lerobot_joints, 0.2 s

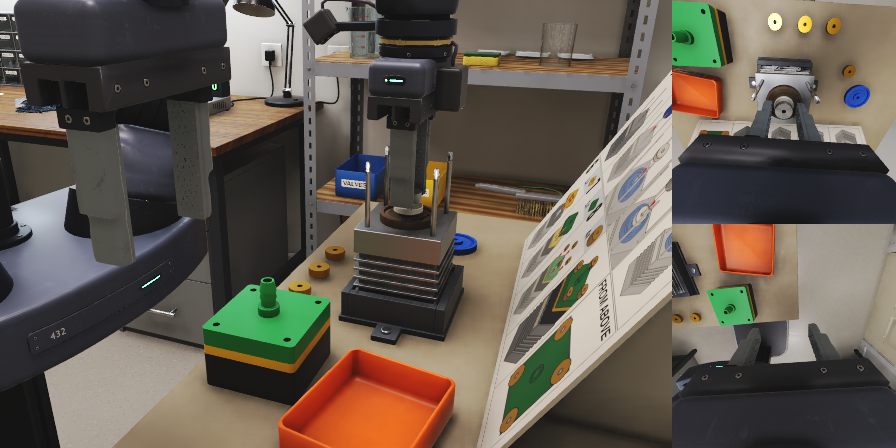R joints -17 18 -5 91 -19 76 12, 450 -190 176, 0 0 -100, 11 -99 0, 65. L joints -21 37 2 79 -21 73 -146, 510 76 127, 0 0 -100, -6 100 0, 32. Torso joints 452. Camera 691 -430 301, -42 83 -37, 89 46 0
{"right_j1.pos": -17.4, "right_j2.pos": 18.1, "right_j3.pos": -5.0, "right_j4.pos": 91.3, "right_j5.pos": -18.7, "right_j6.pos": 76.0, "right_j7.pos": 11.9, "right_grip.pos": 59, "left_j1.pos": -20.6, "left_j2.pos": 36.8, "left_j3.pos": 2.4, "left_j4.pos": 79.4, "left_j5.pos": -21.0, "left_j6.pos": 72.7, "left_j7.pos": -145.9, "left_grip.pos": 29, "t1.pos": 452.4}

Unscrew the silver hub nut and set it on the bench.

{"right_j1.pos": -17.4, "right_j2.pos": 18.1, "right_j3.pos": -5.0, "right_j4.pos": 91.3, "right_j5.pos": -18.7, "right_j6.pos": 76.0, "right_j7.pos": 11.9, "right_grip.pos": 59, "left_j1.pos": -19.7, "left_j2.pos": 36.8, "left_j3.pos": 3.7, "left_j4.pos": 79.5, "left_j5.pos": -21.8, "left_j6.pos": 72.9, "left_j7.pos": -151.4, "left_grip.pos": 0, "t1.pos": 452.4}
